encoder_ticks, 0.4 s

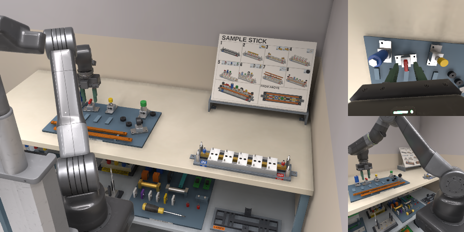R joints -30 52 59 0 69 20, 636 256 69, 0 0 -100, 16 -99 0, 40. Torso joints 466. Base. Camera -699 -518 933, 81 23 -54, 26 -96 -1
1708,2640,2720,2047,2835,2281,40,466,0,0,2048

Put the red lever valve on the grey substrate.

1708,2664,2736,2047,2794,2280,40,466,0,0,2048
